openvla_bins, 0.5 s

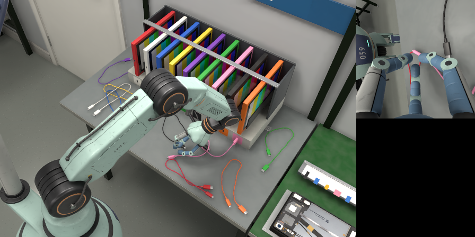R 4 111 1367, -67 52 53, 74 34 58, 13, tips 0 -14 147, 13 7 146, -13 7 147. Base. Camera 1205, -1 -62 -79

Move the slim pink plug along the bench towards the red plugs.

127 144 146 129 126 127 24 128 128 128 128 128 128 128 128 128 128 128 128
